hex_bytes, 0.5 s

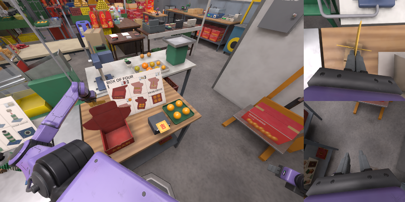R 572 561 70, 28 87 41, 83 0 -56, 28. L -447 578 525, -11 91 40, 97 0 26, 6. Base. Head 26 48. Camera 1477, 0 75 67, 100 0 0

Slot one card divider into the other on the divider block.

800800800800800800B2976A80695A800800800FFB800800800800800
